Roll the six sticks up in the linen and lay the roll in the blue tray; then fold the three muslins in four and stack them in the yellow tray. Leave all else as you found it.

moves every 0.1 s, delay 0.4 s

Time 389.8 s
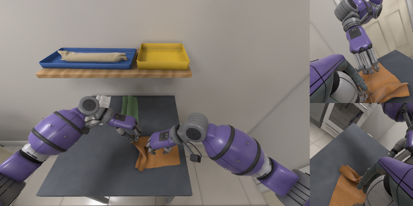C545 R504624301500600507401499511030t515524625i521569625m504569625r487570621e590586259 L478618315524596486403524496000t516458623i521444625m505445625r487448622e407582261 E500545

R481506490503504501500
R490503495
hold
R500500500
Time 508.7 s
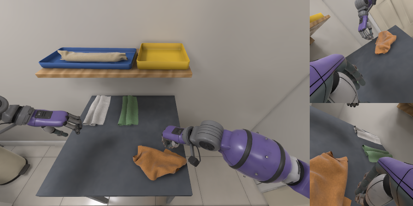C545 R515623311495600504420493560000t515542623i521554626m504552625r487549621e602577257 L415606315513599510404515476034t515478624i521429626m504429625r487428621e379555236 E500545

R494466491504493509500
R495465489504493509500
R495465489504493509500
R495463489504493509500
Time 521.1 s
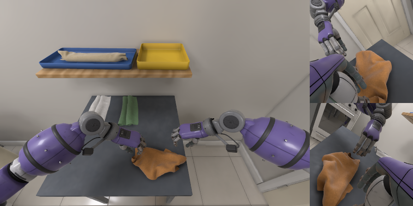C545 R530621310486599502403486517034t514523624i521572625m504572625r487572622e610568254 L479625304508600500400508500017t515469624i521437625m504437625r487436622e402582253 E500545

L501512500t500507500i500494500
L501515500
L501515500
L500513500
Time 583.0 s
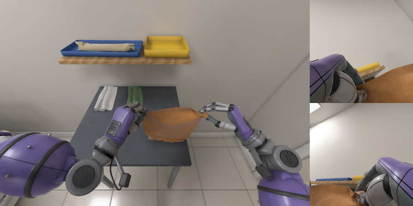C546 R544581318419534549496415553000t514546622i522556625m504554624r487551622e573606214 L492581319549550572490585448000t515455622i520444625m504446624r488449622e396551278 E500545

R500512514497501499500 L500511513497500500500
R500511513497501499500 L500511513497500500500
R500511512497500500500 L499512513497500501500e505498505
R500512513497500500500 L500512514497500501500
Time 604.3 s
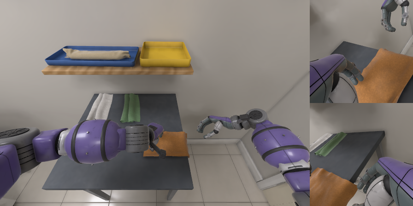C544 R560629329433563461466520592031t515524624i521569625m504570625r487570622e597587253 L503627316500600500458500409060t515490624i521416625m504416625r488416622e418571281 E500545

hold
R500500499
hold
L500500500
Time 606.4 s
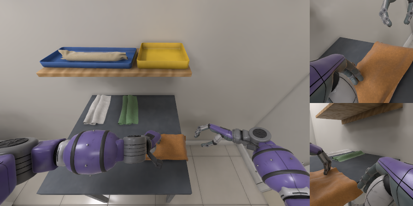C545 R556632320432572486451469581033t515523624i521571625m504571625r487572622e590594238 L500634311500600500457500410060t515490624i521416625m504416625r488416622e415574277 E500545

R499505494518494503500t500497500i500503500m500504500r500503500 L497500495
R499505495517494502500 L496501495
R499505494517493502500 L496501495
R499505494517493502500 L497500495
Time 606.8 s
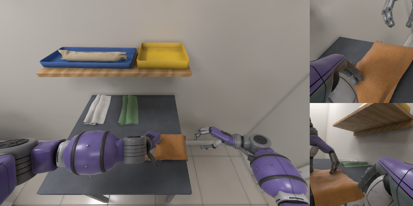C545 R555634319431572497446451569033t515523624i521571625m504571625r487572622e587597237 L500635311500600500457500410060t515490624i521416625m504416625r488416622e415574276 E500545

R498505494517494503500 L497500496
R499505495517494503500 L497500496
R499506495517494502500 L497500496
R499506495517494502500 L497500496
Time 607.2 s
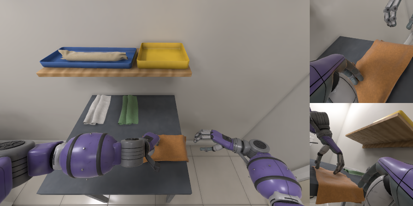C545 R555636316427568510443432546039t515520624i521574625m504574625r487575622e584598238 L498635309500600500457500410060t515490624i521416625m504416625r488416622e413575275 E500545

R498506494517494502500 L498500497e498497501
R499504496513494502500
R499503497510496501500
R500502499505498500500
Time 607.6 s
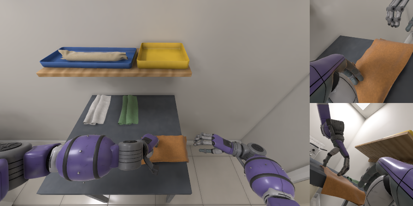C545 R554638315424562519443422526040t515520624i521574625m504575625r487575622e582598242 L497635307500600500457500410060t515490624i521416625m504416625r488416622e412575274 E500545

hold
hold
hold
hold
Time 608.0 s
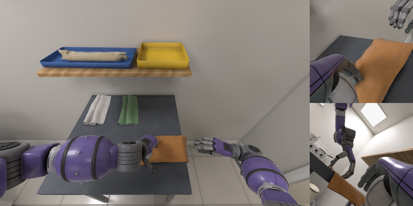C545 R553639313420555525444417503040t515520624i521574625m504575625r487575622e581597247 L496635306500600500457500410060t515490624i521416625m504416625r488416622e411574274 E500545

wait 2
L499501500
hold
L498501500
L497501500
L496501501
L496501501
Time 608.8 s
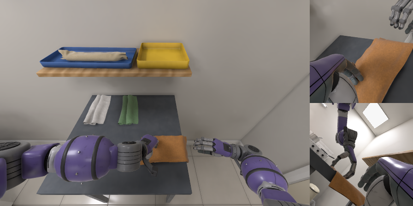C545 R553640313420554526444417500040t515520624i521574625m504575625r487575622e581597248 L496635306500600500457500410060t515490624i521416625m504416625r488416622e411574274 E500545

L496501501
L496501501
L495501501
L495500501
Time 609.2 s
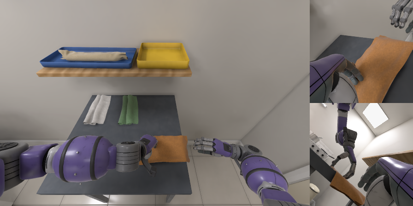C545 R553640313420554526444417501040t515520624i521574625m504575625r487575622e581597248 L496635306500600500457500410060t515490624i521416625m504416625r488416622e410574274 E500545

L496500501
L497501501m500499500
L498501501m500499501
hold
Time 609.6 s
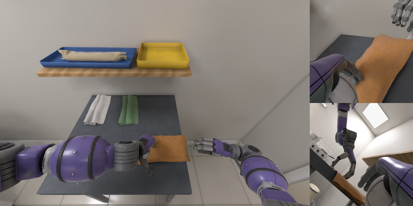C545 R553640313420554526444417501040t515520624i521574625m504575625r487575622e581597248 L494635307500600500457500410060t515490624i521416625m504416625r488416622e409573273 E500545

L499501500
L499501500
hold
hold
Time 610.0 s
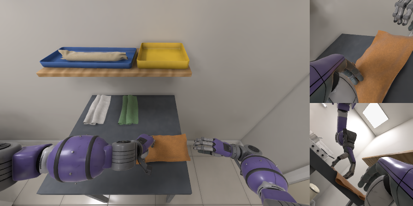C545 R553640313420554526444417501040t515520624i521574625m504575625r487575622e581597248 L492635307500600500457500410060t515491624i521416625m504416625r488416622e408572272 E500545

R495499501
R490499503t500502500i500497500m500498500r500497500
R484499504t500504500i500498500m500499500
R481498505t501511498i500495499m500498499
R480498504t500501500i500499500m500500501
R481498503t500506499i500496499m500498500
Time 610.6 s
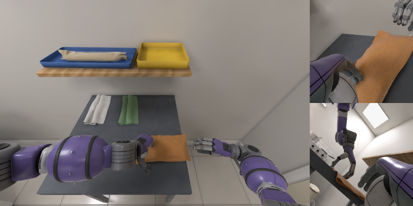C545 R553640313420554526444417501040t515520624i521574625m504575625r487575622e580597248 L492635307500600500457500410060t515491624i521416625m504415626r488416622e408572272 E500545

R484499501t499495501i500501500
R485498501m500499500
R486499500i500502501
R488499500
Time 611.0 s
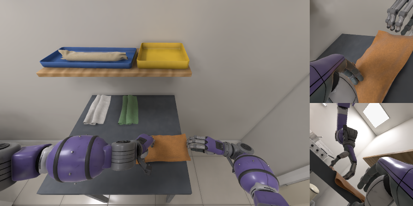C545 R544639315420554526444417501031t515526624i521570625m504573625r487572622e577599246 L492635307500600500457500410060t515491624i521416625m504415626r488416622e408572272 E500545

R491499500
R494498500t500503500i500498500m500497500r500497500 Lm500500499
R498498500t501503500m500499500
R501498500t501510498i500495499m500498499r500495500
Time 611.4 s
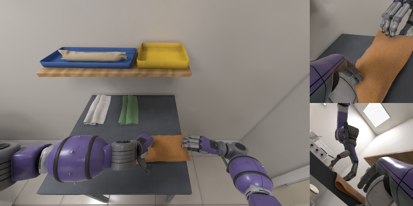C545 R538638315420554526444417501034t515523624i521571625m504572625r487572622e574601244 L492635307500600500457500410060t515491624i521416625m504415626r488416622e408572272 E500545

R502498500t500503500i500496500m500496500r500497500
R501497500t500503500i500498500m500498500r500496500 Lm500500501
R501498500t500498501
R502499500t500502500i500496500m500495500r500496500
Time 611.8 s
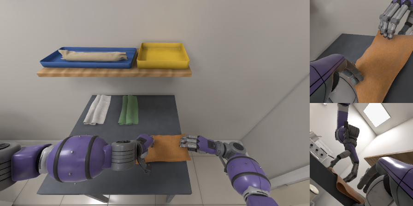C545 R536638315420554526444417501030t515525624i521569625m504570625r487569622e572602243 L492635307500600500457500410060t515491624i521416625m504415625r488416622e408572272 E500545

R502499500t500503500m500496500
Rt500504500i500496500m500495500r500496500
R501499500i500496500m500495500
R502500500t500503500i500495500r500496500
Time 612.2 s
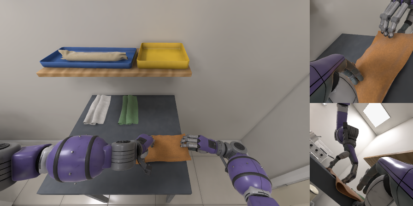C545 R537637315420554526444417501024t515528624i521566625m504568625r487565622e573602242 L492635307500600500457500410060t515491624i521416625m504415625r488416622e408572272 E500545

Rt500503500m500496500
R501500500t500503500i500495500m500495500r500495500
R501501500t500503500i500495500m500495500r500494500
Rt500504500i500495500m500495500r500494500
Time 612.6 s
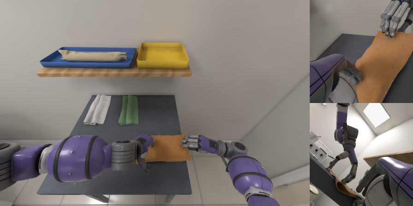C545 R538636315420554526444417501013t515532624i521560625m504561625r487560622e573602242 L492635307500600500457500410060t515491624i521416625m504416625r488416622e408572272 E500545

R501501501i500495500m500495500r500494500
R501501500t499504500i500495499m500495500r500494500
R501501500t500505500i500493498m500495500
Rt500506500m500495500
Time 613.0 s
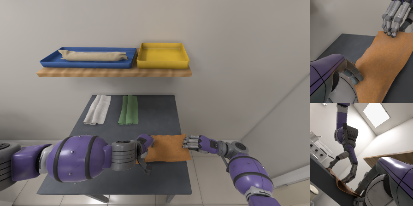C545 R538637315420554526444417500004t516536624i521554626m504555625r487554622e573601242 L492635307500600500457500410060t515491624i521416625m504415625r488416622e408572272 E500545

Ri500498499
Rt501513496i499492498m501496498
Rt502522492i498486495m501493496
Rt503527488i498482493m501491495
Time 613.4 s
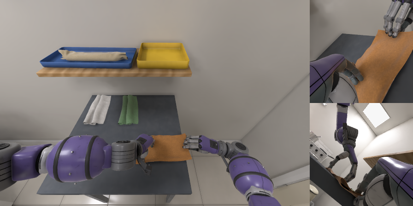C545 R538637315420554526444417500000t515537625i521553626m504550626r487548622e573601243 L492635307500600500457500410060t515491624i521416625m504415625r488416622e408572272 E500545

hold
hold
Ri500482493
hold
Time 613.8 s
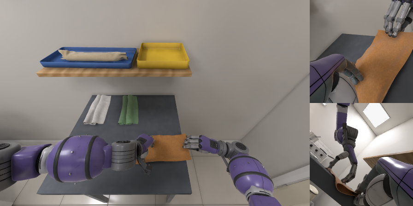C545 R539637315420554526444417500000t515538626i521553626m504549626r487547622e574601243 L492635307500600500457500410060t515491624i521416625m504415625r488416622e408572272 E500545

hold
R499500500 Lm499500500
R498497500500500499500
R497495500500500498500e504500493
R496492500500500497500 Lm500500501
R495490500500500496500
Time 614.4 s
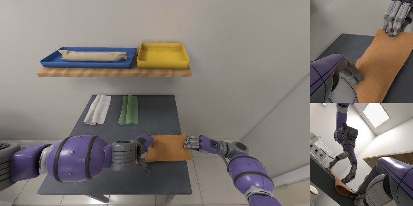C545 R539636315420554526444417500000t514538625i519552626m504548626r487547622e574601243 L492635307500600500457500410060t515491624i521416625m504415625r488416622e408572272 E500545

R493488500501500495500
R491488500501500494500t503524490i501485494
R490487500500500494500t502519493i501489496m500495497
R489487499500500494500t501515495i499492497m500496498
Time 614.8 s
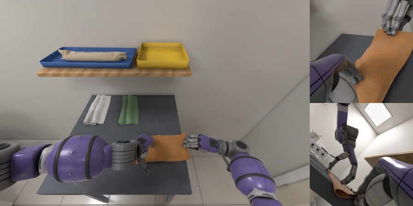C545 R537634315422557526441419501000t514538625i519551626m504548626r487547622e575601240 L492635307500600500457500410060t515491624i521416625m504416625r488416622e408572272 E500545

R489486499500500493500
R489487499500500493500m501495498
R491488500500500494500
R492490500500500495500
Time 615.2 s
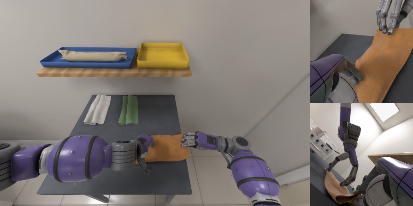C545 R534630315426563526435424500000t515538625i523548625m504548626r487547622e575602236 L492635307500600500457500410060t515491624i521416625m504416626r488416622e408572272 E500545

R495493499500500497500
hold
R499499500
R500500501500500500500 Lm500500499
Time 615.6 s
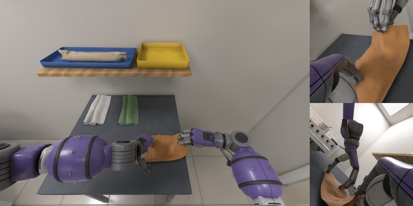C545 R530624315434570526427431500000t514538625i521549625m504548626r487547622e576602234 L492635307500600500457500410060t515491624i521416625m504416626r488416622e408572272 E500545

hold
hold
Lm501499500
hold
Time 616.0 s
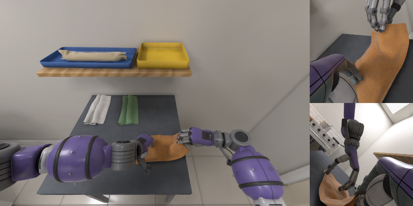C545 R529623314435571526426433500000t514538625i521549625m504548626r487547622e577602233 L492635307500600500457500410060t515491624i521416625m504416626r488416622e408572272 E500545

Lm500500501
Lm500500501
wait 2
R499500500500500499500
R498499500500500498500
R496497500500500496500
R493494499500500493500
R491493499500500491500
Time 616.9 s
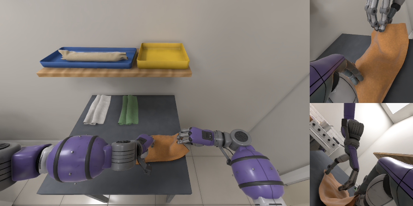C545 R529623314435572526426433500000t514538625i521549625m504548626r487547622e577602233 L492635307500600500457500410060t515491624i521416625m504416625r488416622e408572272 E500545

R490492499500500490500
R490492500500500491500 L500500500m499500500
R490491500500500491500 L499497500
R490492500500500491500 L498493500
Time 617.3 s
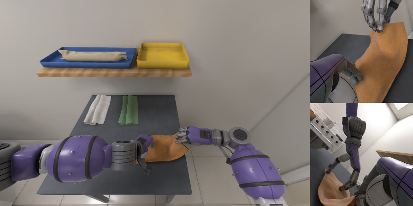C545 R527621314441576526421439500000t514538625i521549625m504548626r487547622e578602233 L492635307500600500457500410060t515491624i521416625m504416625r488416622e408572272 E500545

R490492500500500491500 L498487500
R490492500501500491500 L496484500
R489493499500500490500 L490483501501501499500
R488495499500500490500 L483485501503503499500m501500500
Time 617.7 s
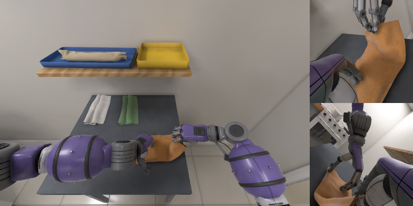C545 R523618314452584526413450500000t514538625i521549625m504548626r487547622e579601234 L492634307500600500457500410060t515491624i521416625m504415625r488416622e407572272 E500545

R487496499500500491500 L474487500504505498500e471479484
R487497499500500491500 L466488500505506496500t500498500i500503500m500503500r500502500e465475476
R487498499500500491500 L463489501506507496500t500494500m500501500e464473470
R486498499500500490500 L463489501506507496500t500498500i500502500m500502500
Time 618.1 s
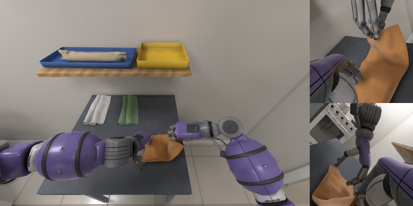C545 R520616314463589526408461500000t514538625i521550625m504548626r487547622e580600237 L490629307501600501457501410060t515491624i521416625m503415625r488416622e404569272 E500545

R486497499500500490500 L464488501506507496500
R487498499500500490500 L463489501506507496500t500499500i500503500m500503500r500503500
R487498499500500491500 L462488501506508496500t500497500i500502500m500501500
R486498500500500491500 L463489501506507496500t501489500i500505500m500502500
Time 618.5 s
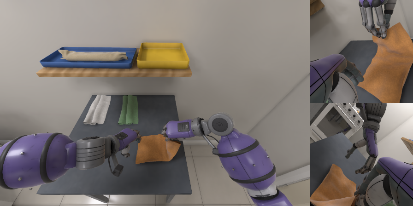C545 R514615314477594526403476501000t514538625i521550625m504548626r487547622e579599242 L475623308506599509449511415055t515487624i521418625m504417625r488417622e391560263 E500545

R486500500500500490500 L471491501505505497500t500498500i500501500
R486502499500500490500 L479494501503504498500t500502500
R485505499500500490500 L489497501
R484507500500500490500 L496499500500501499500
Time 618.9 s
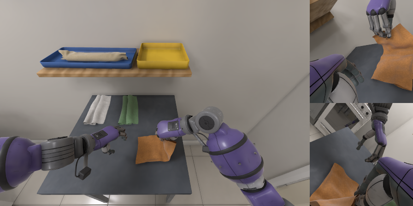C545 R509614313490596526401489501000t514538625i521550625m504548626r487547622e576599248 L460618309513598517441521422051t515485624i521420625m504419625r488420622e380549249 E500545

R483507500500500490500
R483507499500500490500
R484508499500500490500
R484508499500499490500
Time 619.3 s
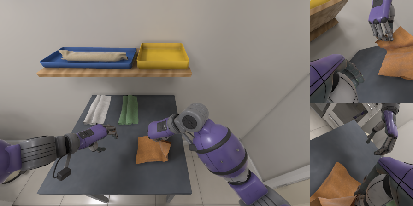C545 R503616313504597526400504501000t514538625i521550625m504548626r487547622e570598254 L453616309516597520438526426049t515485624i521421625m504420625r488420622e377542241 E500545

R484508499500499491500e486496515
R485509499501500491500e491492517
R487511499500500492500e495490518
R488511500500500492500t502516495i499492497e494490517
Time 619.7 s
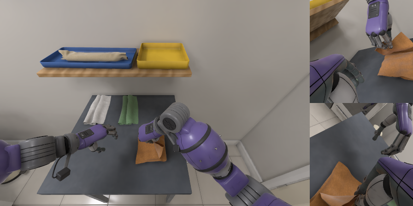C545 R497619313518595525402519501000t514538625i521550625m504548626r487547622e563598259 L453616309517597520438526426050t515485624i521421625m504420625r488420622e377542241 E500545

R489512499500500492500t502515495e489494512
R488511499500500493500e485496507
R488511499500500493500i500492497
R489511499500500493500
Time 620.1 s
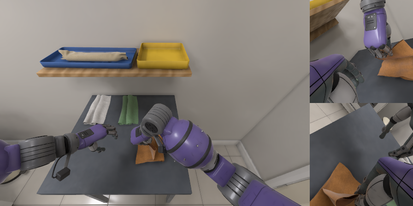C545 R492623313530592526405531500000t514539625i521550625m504548626r487547622e559595266 L453616309517597520438526426050t515485624i521421625m504420625r488420622e377542241 E500545

R491509500500500494500
R493506500500500496500
R496503499500500498500
hold
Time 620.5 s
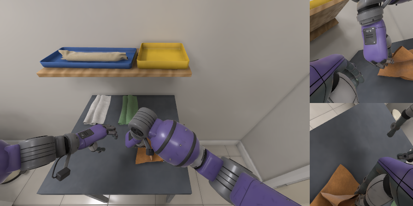C545 R487627312541588526409542500000t514539625i521550625m504548627r487547622e553593270 L453616309517597520438526426050t515485624i521421625m504420625r488420622e377542241 E500545

hold
hold
hold
hold
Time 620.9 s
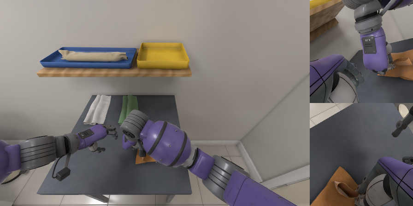C545 R485630312545585526412547500000t514539625i522549625m504549627r487547622e548592271 L453616309517597520438526426050t515485624i521421625m504420625r488420622e377542241 E500545

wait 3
R499501500500500498500
R498502500499500496500
R497503500499501494500
R496504500499501493500
R495505499499501492500
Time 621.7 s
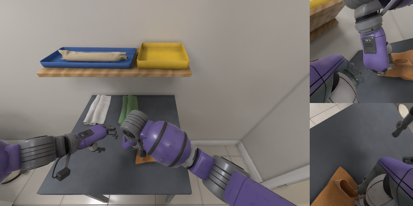C545 R485630312545585526412547500000t514539625i522549625m504549627r487547622e548592271 L453616309517597520438526426050t515485624i521421625m504420625r488420622e377542241 E500545

R495505498498501492500e486492509
R495504499498501491500e487490511
R496504500499501492500e487490510
R496503499499500494500e489491507
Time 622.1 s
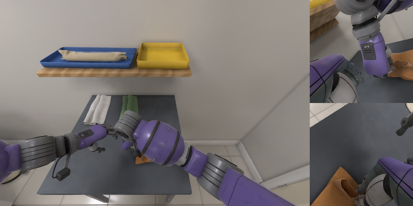C545 R484631312553581524416555501000t514539625i522549625m504549627r487547622e544591272 L453616309517597520438526426050t515485624i521421625m504420625r488420622e377542241 E500545

R498503499499500495500e493493505
hold
hold
hold
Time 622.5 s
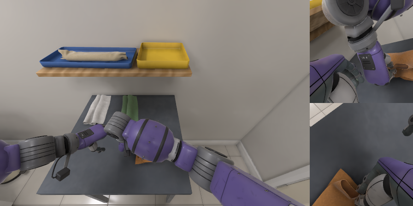C545 R483632311563575521423564500000t514539625i522549625m504549627r487547622e538587276 L453615309517597520438526426050t515485624i521421625m504420625r488420622e377542241 E500545

hold
R502497500t502513496i499494498m500496497r500501500e504497503 L498500500
R505495500t501505498i499502500m500503499r500507500e507496505 L496500499
Rt501496499i499504499m500511500r500512500e506497504 L494499499
Rt501493499i499508499m501511500r500514500 L493498498
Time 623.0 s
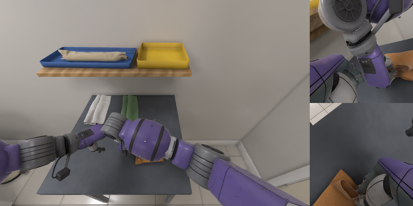C545 R482633311565573521426567500000t514539625i522549625m504549627r487547622e536585277 L453615309517597520438526426050t515485624i521421625m504420625r488420622e377542241 E500545

R500500500t502492499i500513499m501510499r500508500 L492498498
Rt501495500i500511500m500505499r500504500 L492498498
Ri500505501 L492498499
Rr500501500 L492498498
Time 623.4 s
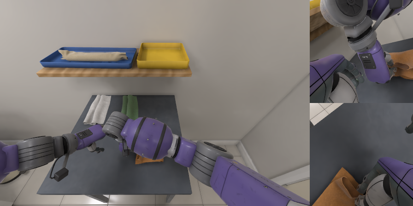C545 R484632311565573521426567500000t514538625i521551626m504553626r487554622e538584279 L451615309517597519438526426050t515485624i521421625m504420625r488420622e376541240 E500545

R495500500 L493498498
R491500500i500499500e492494504 L492498498
R488500500e491492506 L492498498
R487500500e490492506 L492498498
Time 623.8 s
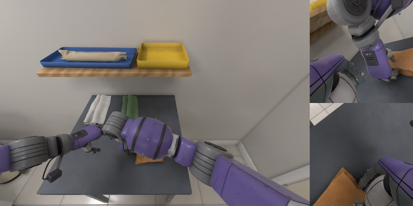C545 R484632311565573521426567500017t515531624i521563625m504562625r487562622e538584279 L448614308517597520438526426050t515485624i521421625m504420625r488420622e376539237 E500545

R488501500e490493504 L494499498
R488500500t499501500e490492504 L496499499
R488501500e490492504
R488501500e490493503 L499500500
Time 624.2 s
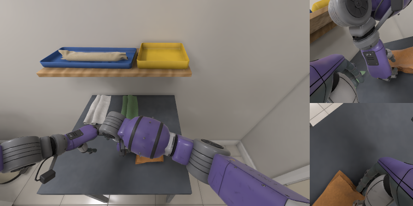C545 R481632311565573521426567500017t516531624i521562626m504563625r487563622e535582280 L445614307517597520438526426050t515485624i521421625m504420625r488420622e375537235 E500545

R488500500e489492503
R489499500500500501500e492492503
R493492502501500506500e505493508
R498486504502499511500e520493512
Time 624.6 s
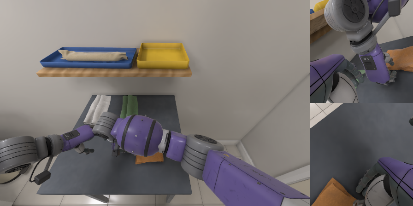C545 R475632311566573521426567500016t515531624i521562625m504563625r487563622e531579282 L443613307517597520438526426050t515485624i521421625m504420625r488420622e375536233 E500545

R501481504502499513500e528492514
R501480504502499514500e528491513
R500481504502499514500e527494509
R500483504501499513500
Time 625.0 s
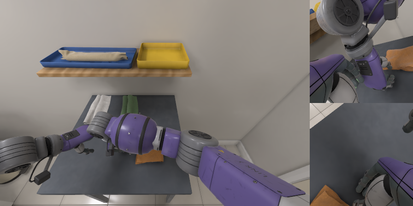C545 R471631312563574521424565500016t515532624i521562625m504563625r487563622e529576284 L443613307517597520438526426050t515485624i521421625m504420625r488420622e375536233 E500545

R500489502501499508500
R500496501
hold
hold
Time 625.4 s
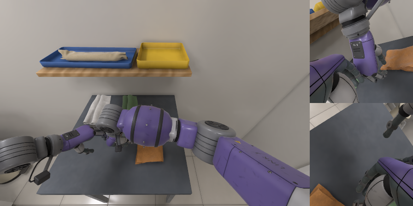C545 R470623313547584525413549501016t515532624i521562625m504563625r487563622e540573289 L443613307517597520438526426050t515485624i521421625m504420625r488420622e375536233 E500545

R508499500499500504500
R519499500499500508500
R531500500500500513500
R539499500500500517500
